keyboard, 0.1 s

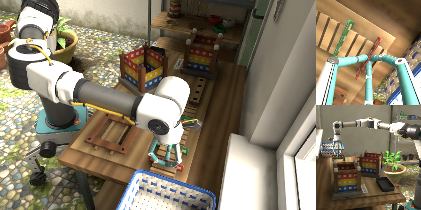R 55 653 457, 2 100 6, -33 6 -94, 0, tips 0 -8 199, 5 4 199, -4 4 199. Base. Camera 1481, 3 67 75, 100 -5 0

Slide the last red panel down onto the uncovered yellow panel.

> r9 w1 z8
